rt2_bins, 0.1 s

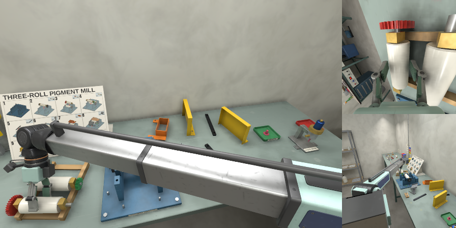R 931 -429 49, 10 47 -88, -18 -86 -48, 53. Base. Camera 577 -21 648, -18 -79 -58, -98 22 1

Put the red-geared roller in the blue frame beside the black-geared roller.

0 128 128 128 128 128 128 117 128 128 128
